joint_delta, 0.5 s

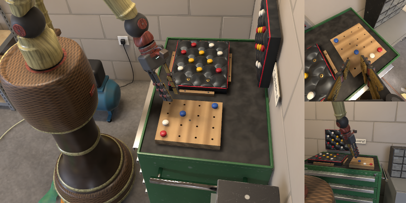R joints 9 10 29 109 -66 13 -92, 606 -145 76, 40 -27 -87, -56 -83 0, 36. Torso joints 334. Camera 769 -910 899, -20 64 -74, 98 18 -11

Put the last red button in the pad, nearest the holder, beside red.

R600536521437489526547500
